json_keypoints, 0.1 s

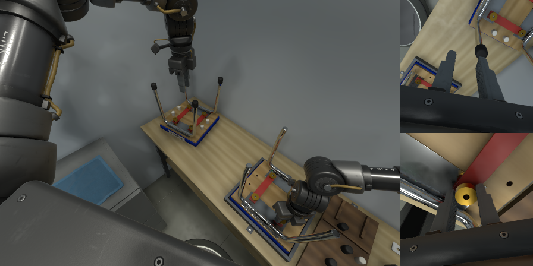R 360 -227 77, -8 -2 -100, 36 -93 -1, 27. L 601 249 410, 0 -1 -100, 100 -2 0, 29. Base. Camera 124 25 753, 61 21 -76, 32 -95 0
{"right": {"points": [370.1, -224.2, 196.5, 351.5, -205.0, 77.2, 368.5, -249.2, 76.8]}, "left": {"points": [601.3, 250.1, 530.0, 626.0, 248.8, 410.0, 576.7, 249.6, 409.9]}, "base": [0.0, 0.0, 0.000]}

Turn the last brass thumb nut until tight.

{"right": {"points": [369.9, -223.5, 196.4, 363.4, -206.5, 76.0, 356.9, -247.6, 77.7]}, "left": {"points": [600.9, 250.4, 529.9, 625.7, 249.2, 409.9, 576.4, 250.0, 409.9]}}
